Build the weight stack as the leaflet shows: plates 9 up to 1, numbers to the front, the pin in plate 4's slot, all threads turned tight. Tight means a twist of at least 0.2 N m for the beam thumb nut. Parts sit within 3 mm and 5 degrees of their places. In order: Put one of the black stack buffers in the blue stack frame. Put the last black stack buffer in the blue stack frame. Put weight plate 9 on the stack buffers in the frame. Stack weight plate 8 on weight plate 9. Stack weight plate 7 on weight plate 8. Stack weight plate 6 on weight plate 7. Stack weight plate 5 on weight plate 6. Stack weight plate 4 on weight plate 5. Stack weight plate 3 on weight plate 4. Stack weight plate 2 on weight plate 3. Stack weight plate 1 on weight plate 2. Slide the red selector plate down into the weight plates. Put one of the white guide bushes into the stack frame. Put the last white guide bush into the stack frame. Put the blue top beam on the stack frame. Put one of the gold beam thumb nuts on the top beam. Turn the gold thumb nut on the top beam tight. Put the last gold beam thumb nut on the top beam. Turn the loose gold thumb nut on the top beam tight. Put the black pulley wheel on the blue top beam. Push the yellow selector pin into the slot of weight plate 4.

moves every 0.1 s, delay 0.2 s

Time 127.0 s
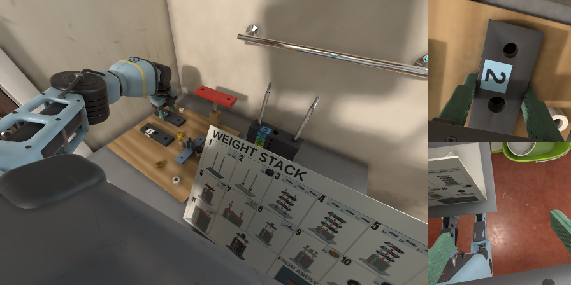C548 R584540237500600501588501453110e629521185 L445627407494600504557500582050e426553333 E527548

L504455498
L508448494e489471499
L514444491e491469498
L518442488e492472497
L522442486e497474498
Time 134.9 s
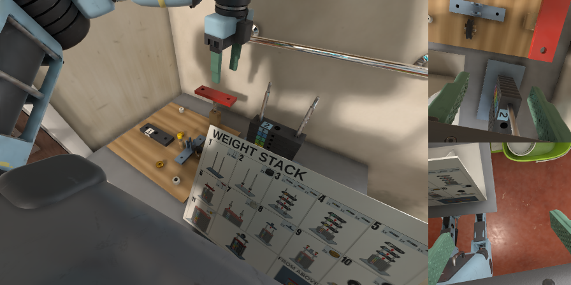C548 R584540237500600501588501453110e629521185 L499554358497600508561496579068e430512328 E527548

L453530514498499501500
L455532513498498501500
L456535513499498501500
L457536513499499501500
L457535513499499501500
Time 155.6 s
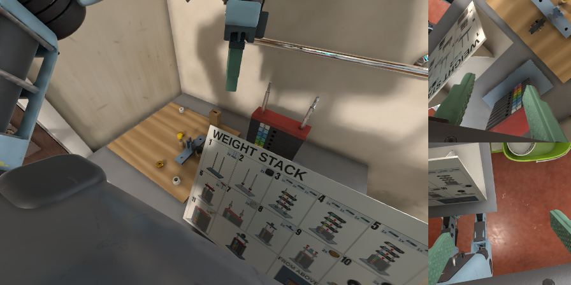C548 R584540237500600501588501453110e629521185 L503546330493597478492522597056e433506325 E527548

L458543485489464515500
L464549487489465517500e469519500
L470554489489467518500
L475555490491469518500
L477557491492472519500
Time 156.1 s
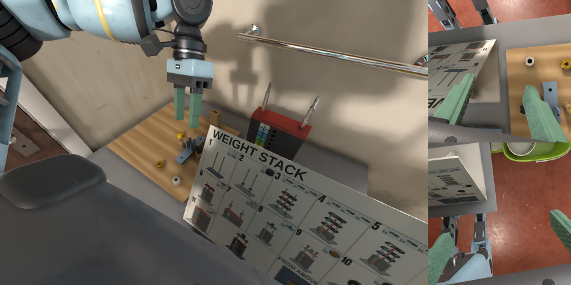C548 R584540237500600501588501453110e629521185 L481570323489587453429526565056e414516326 E527548

L479556492492474519500e494521504
L481557493493478517500e495527505
L483556494495482515500e497532505
L488548495497489510500
L494535498
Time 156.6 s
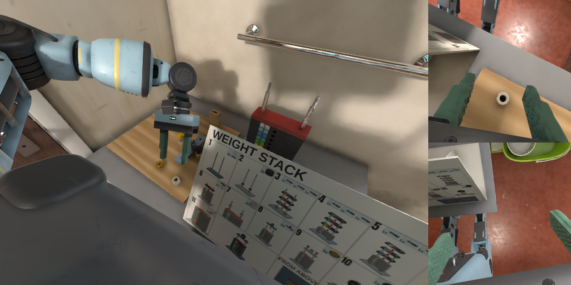C548 R584539237500600501588501453110e629521185 L469603318486575435402501522056e410531329 E527548

L498521499500499501500e501515502
Le498507500
hold
hold
L499514501500500500486
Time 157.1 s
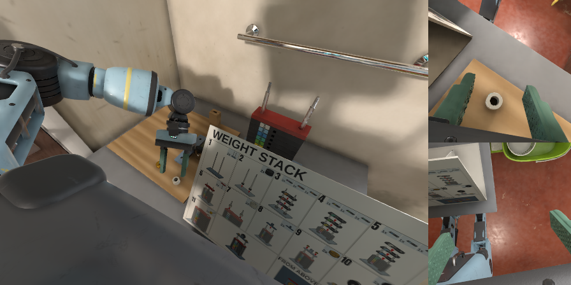C548 R584540237500600501588501453110e629521185 L468610318487574435402500520056e410537330 E527548

L499529502
L500534501
L500529501e508512503
L500518500e506506502
hold
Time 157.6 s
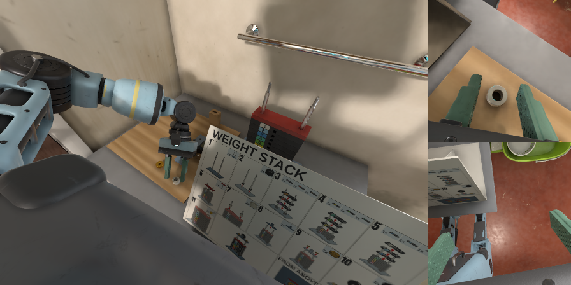C548 R584540237500600501588501453110e629521185 L468623318486574434402499520042e413543331 E527548

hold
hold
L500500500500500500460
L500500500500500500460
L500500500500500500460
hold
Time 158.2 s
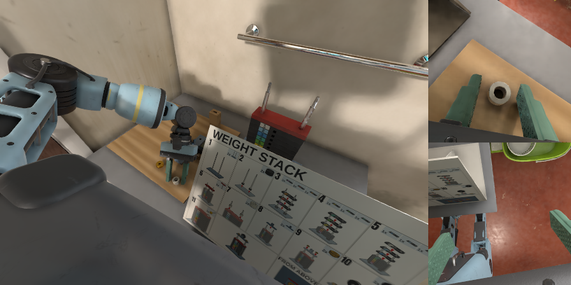C548 R584540237500600501588501453110e629521185 L468625318486574435402500520033e414544331 E527548

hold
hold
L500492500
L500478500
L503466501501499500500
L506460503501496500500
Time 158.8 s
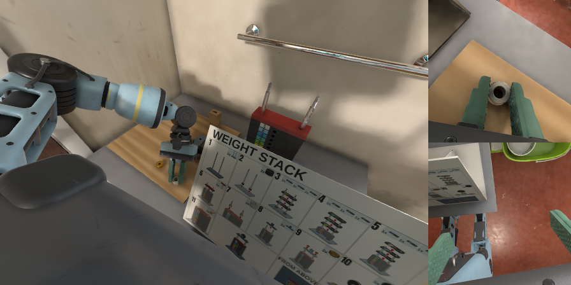C548 R584540237500600501588501453110e629521185 L468622318486574435402500520023e412542330 E527548

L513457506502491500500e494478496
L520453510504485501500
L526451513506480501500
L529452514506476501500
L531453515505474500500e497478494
